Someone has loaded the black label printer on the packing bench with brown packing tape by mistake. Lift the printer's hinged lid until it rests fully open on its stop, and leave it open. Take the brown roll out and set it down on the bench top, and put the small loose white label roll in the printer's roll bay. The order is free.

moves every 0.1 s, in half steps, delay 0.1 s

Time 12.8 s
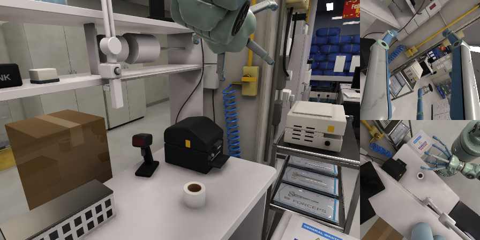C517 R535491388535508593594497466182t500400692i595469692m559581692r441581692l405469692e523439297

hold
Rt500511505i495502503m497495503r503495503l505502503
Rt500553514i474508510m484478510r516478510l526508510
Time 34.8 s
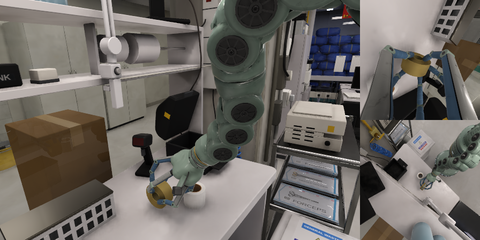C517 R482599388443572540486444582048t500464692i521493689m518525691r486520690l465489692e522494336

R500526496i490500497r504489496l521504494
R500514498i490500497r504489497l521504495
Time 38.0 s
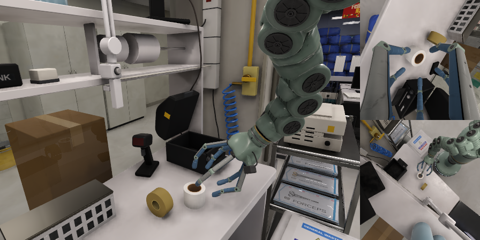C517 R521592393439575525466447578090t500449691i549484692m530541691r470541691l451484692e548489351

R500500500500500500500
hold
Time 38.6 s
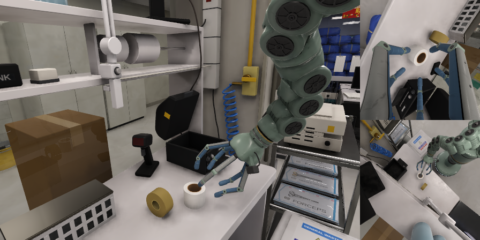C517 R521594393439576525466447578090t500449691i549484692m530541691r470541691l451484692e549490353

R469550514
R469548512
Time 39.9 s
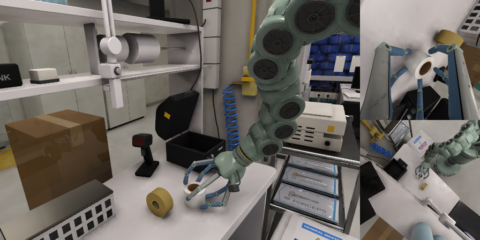C517 R512609397439576525466447578077t500456691i543486692m526536691r474536691l457486692e546502360

Rt500504499i494502499m497496499r503496499l505502499
Rt500505498i491503497m495493497r506492497l509503497
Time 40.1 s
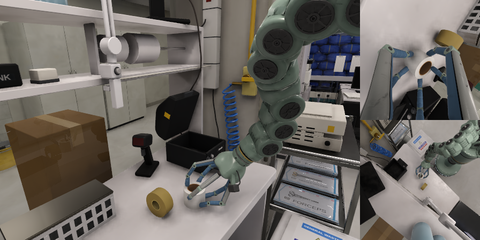C517 R512609397440576525466447578063t500463692i536488692m522530691r477531692l464488692e546502360

Rt500509497i485505495m492489496r510486495l515505495
Rm493491497l514504496
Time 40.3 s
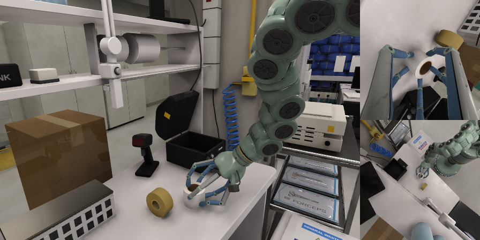C517 R512609397440576525466447578060t500464691i535489691m520528690r478530691l466489691e546502360

Rl512504497
hold
hold
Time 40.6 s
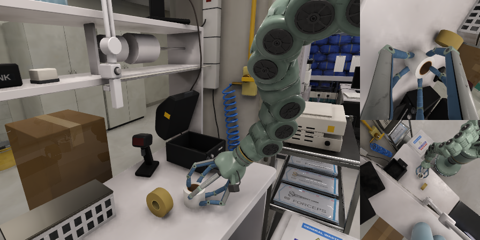C517 R512608397439576525466447578058t500465690i535489691m520528690r479530691l467489690e546502360

R498484500
R500464502
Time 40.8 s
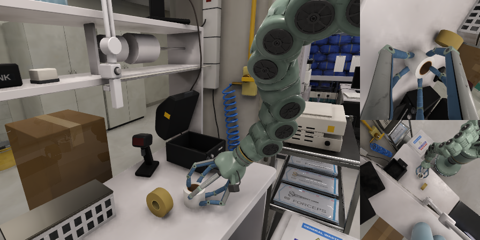C517 R512608397440576525466447578058t500465690i535489691m520527690r479530691l467489690e546502360

R500440506
R499422510
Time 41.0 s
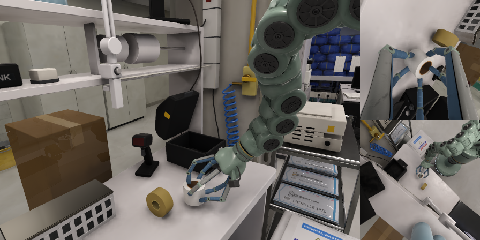C517 R512604397440576525466447578057t500465690i535489691m520527689r479530691l467489690e546499359

R497414512i485505496m495493499e504432476
R499416512
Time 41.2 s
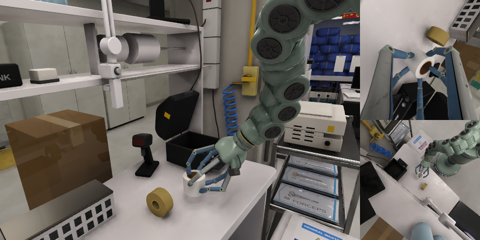C517 R512595398440576525466447578057t500465690i535489691m520527689r479530691l467489690e547492357

R499436508
R499456508
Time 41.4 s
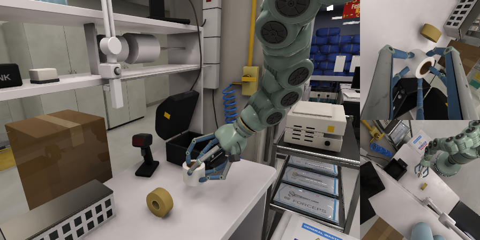C517 R512586400440576525466447578057t500465690i534489691m520527690r479530691l467489690e547485354

R500480504
hold
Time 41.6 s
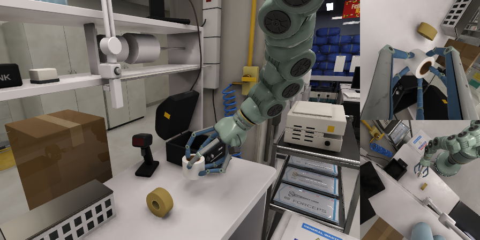C517 R512583400440576525466447578057t500465690i534489691m520527690r479530691l467489690e548481353

hold
hold
R502494520
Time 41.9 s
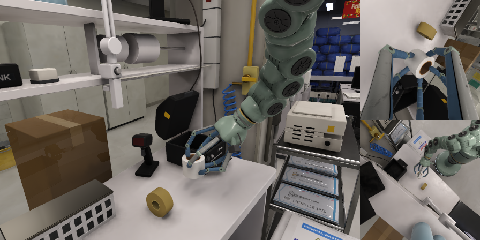C517 R512582400440576525466447578057t500465690i534489691m520527690r479530691l467489690e548480353

R505486542
R509480571
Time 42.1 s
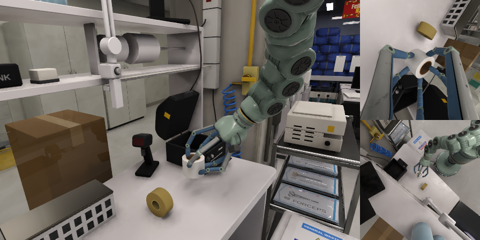C517 R512582402440576525466447578057t500465690i534489691m520527690r479530691l467489690e549480354

R507474589
R510476601500506502500
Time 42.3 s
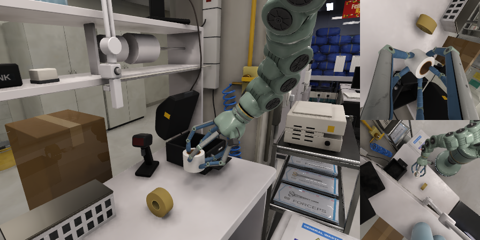C517 R513580409440576525465447578057t500465690i534489691m520527690r479530691l467489690e553479358

R512480607502510502500
R514486611502514500500
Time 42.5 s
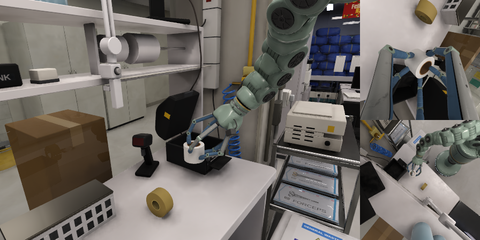C517 R513577419440576525466448578057t500465690i534489691m520527690r479530691l467489690e558478365

R512492609502516502500
R510496611502520502500
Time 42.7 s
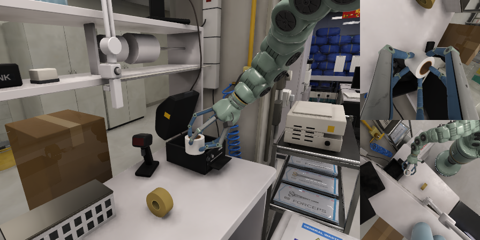C517 R515576431441576527469448580057t500465690i534489691m520527690r479530691l467489690e564480372

R508500609502522502500
R506506609502522502500i485504496m496493499l512503498
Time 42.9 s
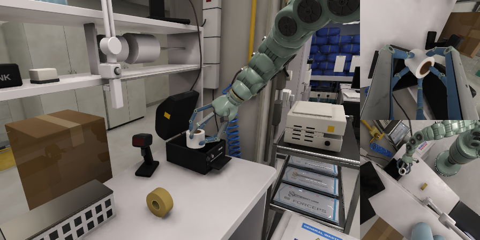C517 R516575443443576531475448582057t500465690i534489691m520527690r479530691l467489690e568483378

R500518600502520502500i485504496m496493499r509487496l512502498
R492542582502514502500i485504496m496493499r509487496l512502498
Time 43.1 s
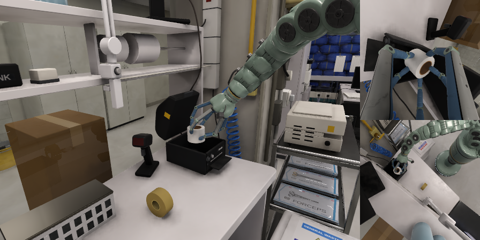C517 R517576455446576535481448583057t500465690i534489691m520527690r479530691l467489690e572487385

R483562559502510500500i485504496m496493498r509487496l512502497
R477572538i485504496m496493498r509487496l512502497
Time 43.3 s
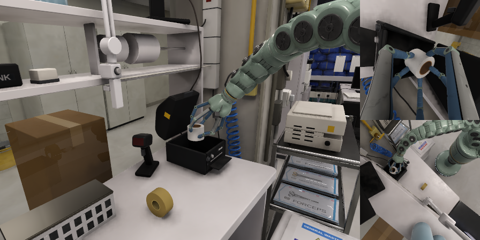C517 R517579464447576538485448584057t500465690i534489691m520527690r479530691l467489691e573493391

R474572524i485504496m496492498r509487496l512502497
R477570514i485504496m496493499r509487496l512502498e477562514
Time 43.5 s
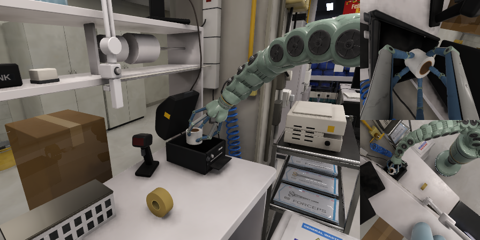C517 R516586469448576539487448584057t500465690i534489691m520527690r479529691l467489691e572501395

R479564510i485504496m496493499r509487496l512502498e475554514
R483550507i485504496m496493499r509487496l512502498
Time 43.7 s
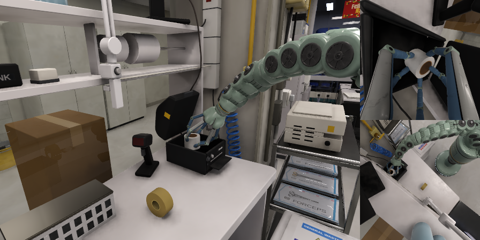C517 R513594471448576539487448584057t500465690i534489691m520527690r479529691l467489691e570508397

R490540503i485504496m496492499r509487496l512502497
R492532501i484504496m496492498r509487496l512502497
